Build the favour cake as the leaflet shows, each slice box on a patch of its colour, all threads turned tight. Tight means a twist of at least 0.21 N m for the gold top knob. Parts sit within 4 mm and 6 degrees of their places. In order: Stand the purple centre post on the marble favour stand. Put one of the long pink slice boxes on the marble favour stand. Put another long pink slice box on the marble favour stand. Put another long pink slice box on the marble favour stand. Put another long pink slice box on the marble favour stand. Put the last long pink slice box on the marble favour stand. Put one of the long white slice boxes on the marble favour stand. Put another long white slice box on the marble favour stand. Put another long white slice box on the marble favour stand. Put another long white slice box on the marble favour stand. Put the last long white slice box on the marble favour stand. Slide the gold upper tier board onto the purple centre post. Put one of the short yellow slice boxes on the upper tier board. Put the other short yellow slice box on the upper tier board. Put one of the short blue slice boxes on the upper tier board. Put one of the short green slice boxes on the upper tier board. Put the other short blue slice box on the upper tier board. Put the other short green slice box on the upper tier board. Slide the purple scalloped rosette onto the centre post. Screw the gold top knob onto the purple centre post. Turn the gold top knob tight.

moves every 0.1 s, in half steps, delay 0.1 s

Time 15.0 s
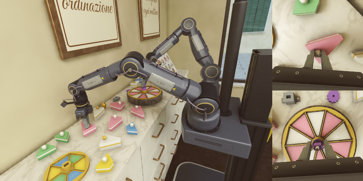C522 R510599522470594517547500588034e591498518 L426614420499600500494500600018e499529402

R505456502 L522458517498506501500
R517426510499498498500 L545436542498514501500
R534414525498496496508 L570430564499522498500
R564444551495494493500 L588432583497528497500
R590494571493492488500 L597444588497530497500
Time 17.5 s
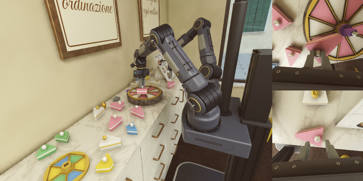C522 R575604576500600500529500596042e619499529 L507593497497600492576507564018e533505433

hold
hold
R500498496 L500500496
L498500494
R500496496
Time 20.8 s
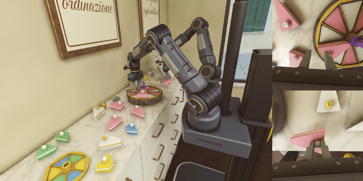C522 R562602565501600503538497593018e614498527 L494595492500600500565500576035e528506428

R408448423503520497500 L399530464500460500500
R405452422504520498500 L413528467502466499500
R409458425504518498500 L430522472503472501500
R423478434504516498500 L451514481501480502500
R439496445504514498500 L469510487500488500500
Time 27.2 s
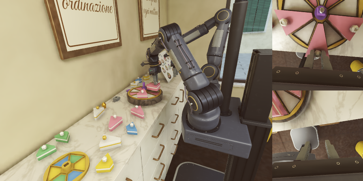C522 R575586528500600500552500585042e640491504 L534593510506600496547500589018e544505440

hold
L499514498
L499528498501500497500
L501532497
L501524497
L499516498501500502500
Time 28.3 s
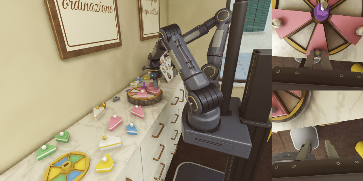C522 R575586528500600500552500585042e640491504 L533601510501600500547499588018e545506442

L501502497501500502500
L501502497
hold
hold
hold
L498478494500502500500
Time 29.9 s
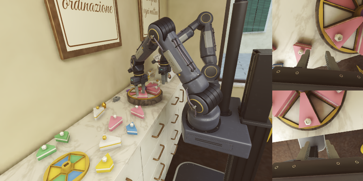C522 R546592504501600500552499585042e612492516 L500598476500600501582499557042e530500415

R394522410 L402514398499542503500
R394522410 L402514400499542503500
R397522413 L406514402498540501500
R398524414e390548459 L419512412500534500500
R399524416e395554455 L431510427500530500500
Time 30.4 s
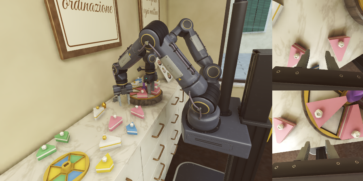C522 R519598481501600500552499585042e581500511 L475602450500600500597500524042e520503400

R411522426 L451506449498522501500
R425518438 L468502465498516501500
R446512457 L487500484
R465506473 L498498494
R485502489 L503498501
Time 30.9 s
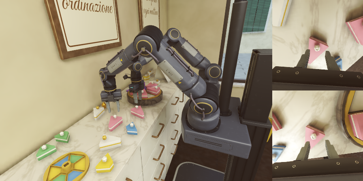C522 R498603463501600500553499585042e560512499 L463604438501600500600499506042e516507395

hold
hold
hold
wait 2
R503498503 L506498504
hold
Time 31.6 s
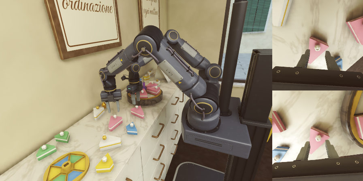C522 R495604462500600500552500585042e558514497 L463604438501600500600499506042e516507395

R503498503
hold
hold
R503514501
R503530503501500502500
R503540503
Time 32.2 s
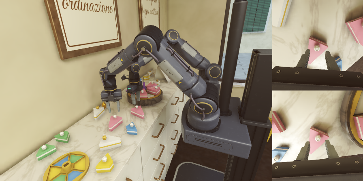C522 R495605462500600500552500585042e558514497 L463604438501600500600499506042e516507395

R503536501
R503530501
R503520501500500500472
R503512501 L503498501
hold
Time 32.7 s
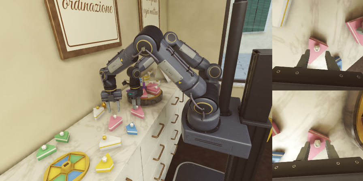C522 R495613463500600501552500585042e555517497 L463604438501600500600499506042e516507395

R503500501
hold
hold
hold
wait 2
R502480506
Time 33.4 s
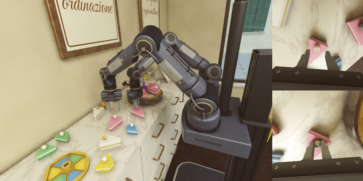C522 R495614463500600501552500585018e555517497 L463604438501600500600499506042e516507395

R502456516
R505428539501500502500
R506410562
R507398579501500502500e549466545
R506398588503502501500e549472545
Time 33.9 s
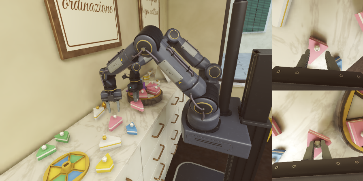C522 R496601470499600501552500585018e561511501 L463604438501600500600499506042e516507395

R509408600
R509424611504502500500
R510442624505502502500
R509456626
R510460630503502503500
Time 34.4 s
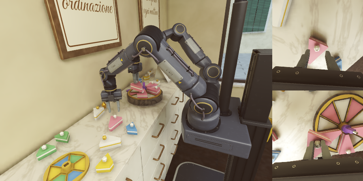C522 R497580497497600504554498584018e574505512 L463604438501600500600499506042e516507395

R510460634503502503500
R510468630505502502500
R509482626505502502500
R508520614
R506560593503502501500
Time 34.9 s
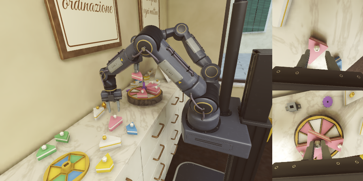C522 R499572530496600506555497584018e580506521 L463604438500600500600500506042e516507395

R503582555503500501500
R504584524e491524525
R504566505e492520518
R503542501
R502520499
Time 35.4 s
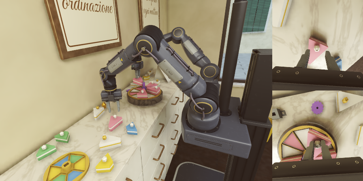C522 R500590544495600508555496583018e578512528 L463604438500600500600500506042e516507395

hold
hold
hold
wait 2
R500498496
hold
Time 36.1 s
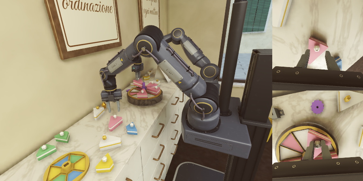C522 R500593544495600508555496583018e578512529 L463604438500600500600500506042e516507395

hold
hold
R503512501501502502500 L502506499
R503526503 L501516497501500502500
R505530502 L501524497
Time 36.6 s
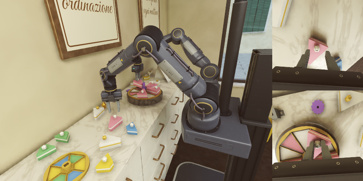C522 R500594544495600508556496583018e578512529 L463605438500600500600500506042e516507395

R504524498 L499526498
R505518496 L499524498
R505512496499500498500 L498522496
R504510498492500497500 L501518497
R499512503487500495500 L502516499
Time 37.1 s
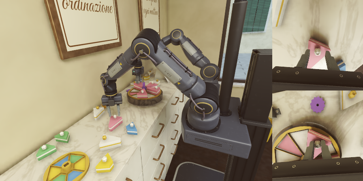C522 R500600544495600508556496583018e576514529 L462612438500600500600500506042e513509396

R500510504489500494500 L502510499
R501506502494500496517 L502506499500500500472
hold
L502502499
hold
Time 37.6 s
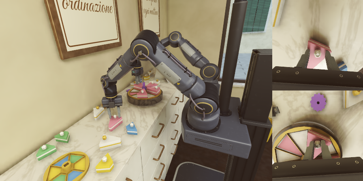C522 R500602544499600501556500583019e574518532 L462614438500600500600500506042e512510396

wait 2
R502498499
hold
L502498499501500502496
hold
L502498499500500500500
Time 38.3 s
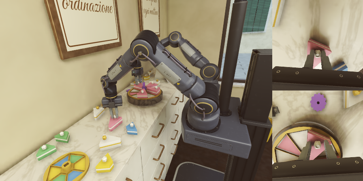C522 R500602544499600501556500583035e574518532 L462614438500600500600500506018e512510396

hold
hold
hold
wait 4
R501484502 L506482508500492500500
R500468511502496504500 L509466522500482500500
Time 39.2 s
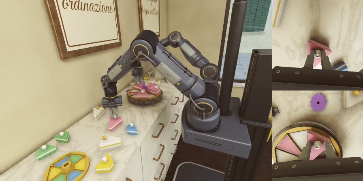C522 R500602544499600501556500583035e574518532 L462614438500600500600500506018e512510396

R494460539506484508500 L518454555503462501500
R487468573508472514507 L529450586503440501500
R479488602510462520500 L534448609503424501500
R477514611509458522500 L536452613504420500500
R475526612508456525500 L536452615504418500500
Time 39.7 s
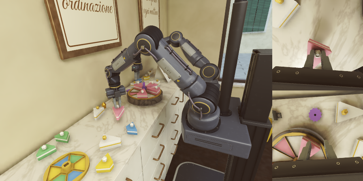C522 R497595558489599504540500592035e577519535 L467603454499600502589500545018e517506405

R476528605506458526500 L537452612503418501500
R480524588505464522500 L537452612503418503500
R484520571503472518500 L536452615503416503500
R487514548503480512500 L536456615503416503500
R492508529501488508500 L535466611502418504500
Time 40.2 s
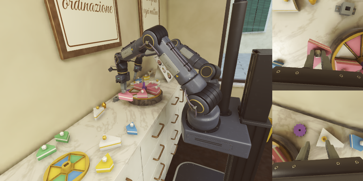C522 R491602583469595501507501600042e578533547 L476591484495600502535499594018e526506425

R497502510502494504500 L533478607502418504500
R501498502 L533490607502420506500
L528508590502432506500
L523522566502448504500
L514530540503468501500
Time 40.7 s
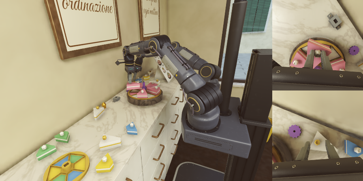C522 R490603588466594500501500600042e578537549 L485587512491600498467499594018e534518448

L506530515502486499500
L500518500
hold
hold
hold
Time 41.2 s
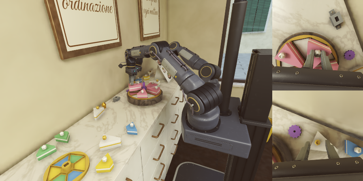C522 R490603587466594500501500600042e578537549 L486593518492600498453498588018e534524454

hold
hold
R500498496 L501498493
hold
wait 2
R501506497 L499514498501500502500
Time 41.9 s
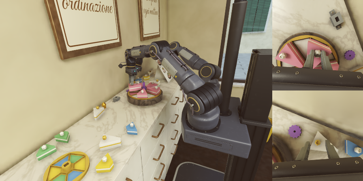C522 R489603587466594500501500600042e578537548 L486593518492600498453498588018e534523453

R500514496 L498528501
R500522496 L497532499
R501524497 L501524497
R503524497 L506516498
R503522497 L508512499
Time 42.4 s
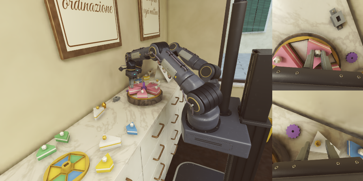C522 R489608587466594500501500600042e577538549 L486599518491600498453497588018e534525454

R501518497 L501510497501500493500
R501514497 L496510495503500486500
R501508497 L493510494503500486500
R501504497501500502472 L498506496501500493517
R501502497 L501502497
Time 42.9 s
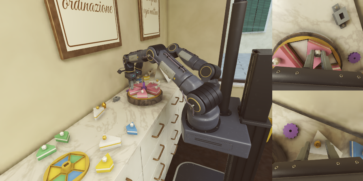C522 R489613587466594500501500600042e577540550 L486602518499600499453500588018e530528454

hold
R500500496
hold
hold
hold
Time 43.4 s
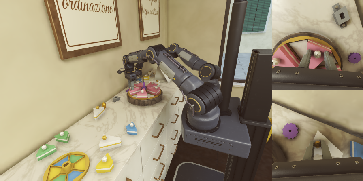C522 R489613587465594501501500600018e578540550 L486602518499600499453500588035e530528454

hold
R501498497500500500496
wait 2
R502478488500506500500 L500482494
R501458476498516501500 L491466489500502500500
R498434449498538501500e511436474 L467458468499508503500
R497422425498560501500 L439470445498516505507
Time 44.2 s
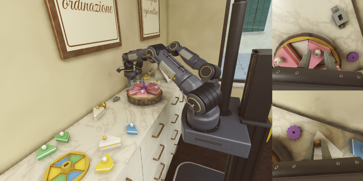C522 R489608584465594503509501600018e578536549 L484598517499600499454500589035e530527453

R495412405499576503500 L418488426499520507500
R497414398497582503500 L408506417499522507500
R500416394498586505500 L404516414497524508500
R501424396498586505500 L403516417497526508500
R501446396498586505500 L404516418497524508500
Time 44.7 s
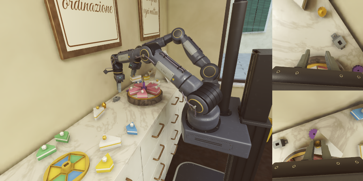C522 R488587560471593524570504571018e579512530 L462598498493600498472500596042e521525444

R501470396500586504500 L402516415499524509500
R502498406502576504500 L406516418499524509500
R502512421502562504500 L409514421499524509500
R503522445501544502500e467512466 L421514433499520507500
R503520466498528501500 L436510444500516506500
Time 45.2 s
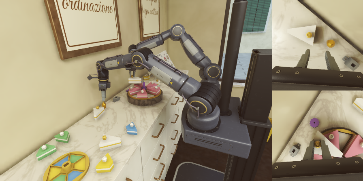C522 R488584536488592538599507513018e571506509 L437602477485599499494500600042e510529434

R503512486498514501500 L457506464500512504500
L472502475500508504500
hold
L498498494
hold
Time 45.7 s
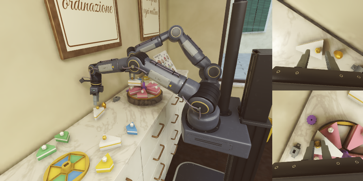C522 R488586534492592538600507504018e568507507 L428604470482598500501500600042e505533429

hold
L504500498
hold
hold
R504500500
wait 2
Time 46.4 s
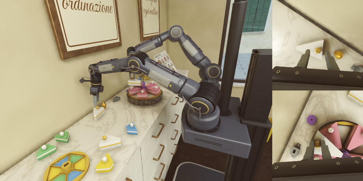C522 R488586534492592538600507504018e568507507 L428604470482598500501500600042e505533429

hold
R502522499503502501500 L502506499
R500548500 L503516501
R500558500 L504524500
R502550499 L504524498
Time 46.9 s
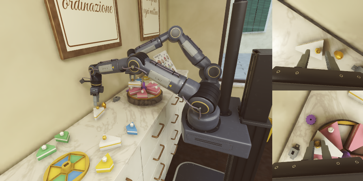C522 R488591534492591539600508504018e567508507 L428605470482598500501500600042e505534430

R507532497 L504522498
R509520496499500498500 L504522498
R502510499495500493500 L503518501
R496512502492500486500 L502514499
R496510502493500488500 L502510499
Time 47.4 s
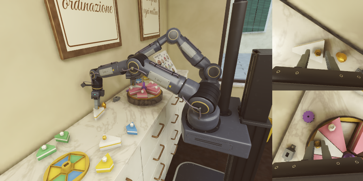C522 R489600533493592538600506504018e564511507 L428612470482598500501500600042e504535430

R500506500498500494517 L502506499500500500472
L504502500
L504502498
hold
hold
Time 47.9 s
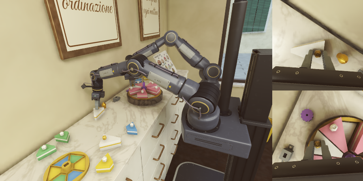C522 R488601534499593536600500503023e561514508 L428614470482598500501500600019e504536430

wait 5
L503500501
hold
hold
R504478500500496500500 L513484505502508499500
R516458502497490499500 L527468508502520499500
R552452511493466499500 L554454517503542501500
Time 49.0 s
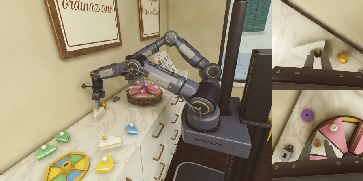C522 R488600534499593536600500504035e561514508 L429613470483599501503500600018e504535430

R590462524488440498507 L580452526502562499500
R614472531485422495500 L595452532502574499500
R623482532484416492500 L601456534502578499500
R624486529485414489500 L600458532501580497500
R627486530487414488500 L602458532501582497500e518464460
